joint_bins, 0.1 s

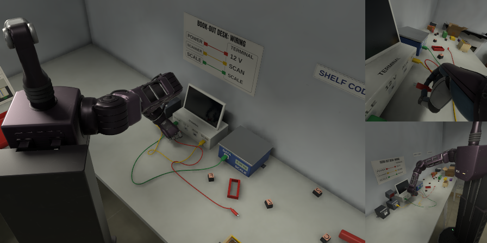R joints 73 38 -131 72 -106 78 23, 429 -383 54, 26 -34 -90, -83 -56 -3, 3, tips 15 26 90, 16 46 92, 5 38 54, -8 36 48, -18 35 44. Torso joints 849. Base. Camera -655 -289 1139, 73 -8 -68, -9 -100 1

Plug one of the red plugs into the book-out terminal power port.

125 125 128 122 127 126 124 0 128 128 128 128 128 128 128 128 128 128 128 128 128 128 128 128 128 128 128
